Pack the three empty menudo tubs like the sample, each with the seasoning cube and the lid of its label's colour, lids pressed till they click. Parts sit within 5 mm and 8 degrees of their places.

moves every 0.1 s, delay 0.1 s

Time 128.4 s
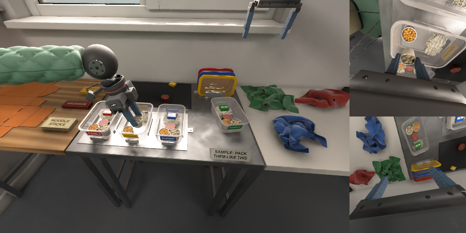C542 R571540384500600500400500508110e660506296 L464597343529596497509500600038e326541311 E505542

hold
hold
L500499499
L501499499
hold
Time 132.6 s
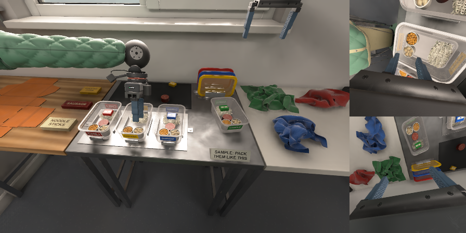C543 R571540384500600500400500508110e660506296 L464595347497589454507546588044e346535333 E505542

L513487540508486500504
L515497544510483500500e512497510
L516501542510483499500e513496510
L516502542511483499500e514498511
L515503542511483499500e514499511
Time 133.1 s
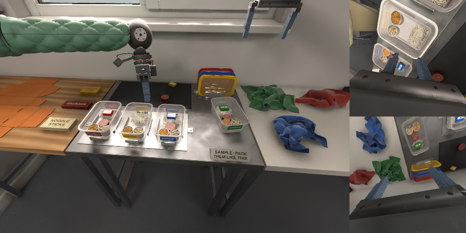C543 R571540384500600500400500508110e660505296 L471590368507594467484533593048e351529336 E505542

L515503542510483499500e516498512
L515503542510483499500e517497512
L515503543511483500500
L515502543511482500500
L514502543511482499500
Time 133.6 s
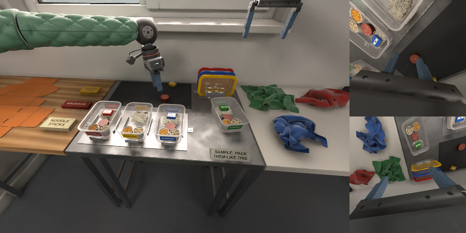C543 R571539384500600500400500508110e660505296 L479592391514598488456517588048e358527340 E505542

L514502543511483499500e521498514
L514502542511483499500e523496514
L514501542511483499500e525497515
L514502543511483499500e526498515
L513503542511483500500
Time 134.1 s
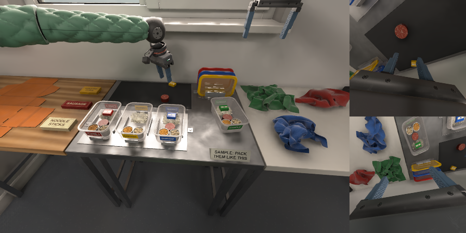C543 R571540384500600500400500508110e660505296 L487593414516598511430503572048e367524346 E505542

L513510540510484500500
L511518536508487499500
L508523525505492499500e522513515
L504522513e515513511
L501513504e509510507
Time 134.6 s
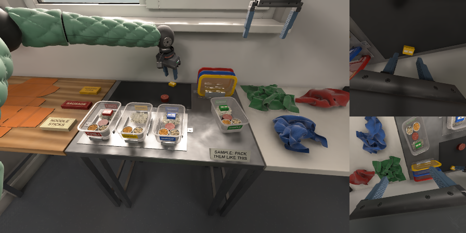C543 R571540384500600500400500508110e659505295 L493602432512596526416495555048e378525352 E505542

L499504500501500500500
hold
hold
L499506499500500500497
L499512500
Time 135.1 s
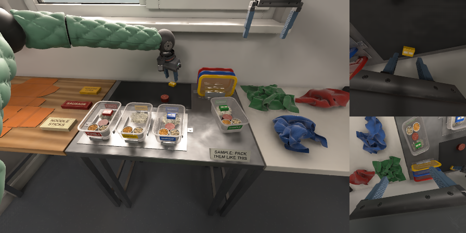C543 R571539383500600500400500508110e660505296 L493604433512595527416495554048e380526353 E505542

L499515501
L500514503
L501512503
L501510502
hold
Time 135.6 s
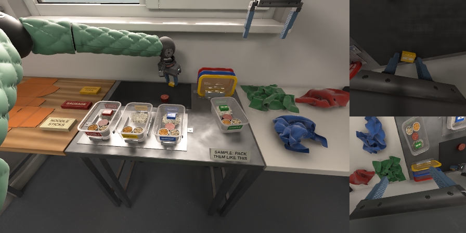C543 R571540383500600500400500508110e660505295 L493612434512595527416495554045e381530355 E505542

L499501500
L499498499500500500497
hold
hold
L499499500500500500497
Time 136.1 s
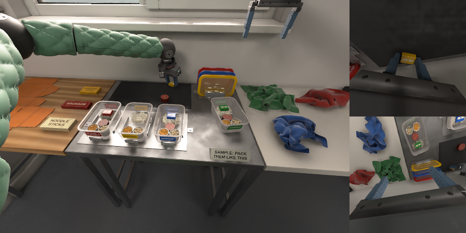C543 R571540383500600500400500508110e660505295 L494613434512596527416495555042e381531355 E505542

hold
L499499499500500500497
hold
L499498499500500500497
hold
hold
